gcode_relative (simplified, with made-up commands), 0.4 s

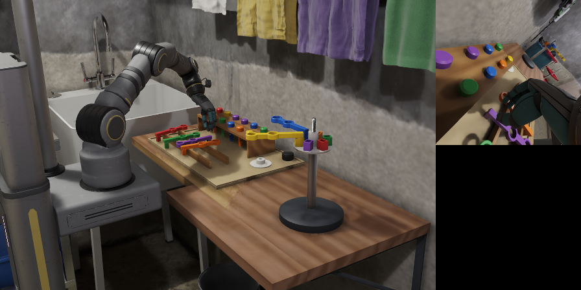R 492 208 80, 0 0 -100, 2 -100 0, 19, tips 12 23 104, 18 55 105, 4 55 105. Base. Camera -320 -1281 632, 46 82 -34, 86 -51 -3

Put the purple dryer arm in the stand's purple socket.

G91 G1 X-0.6 Y0.3 Z-3.5 A0.0 B0.0 C0.0 S19.0
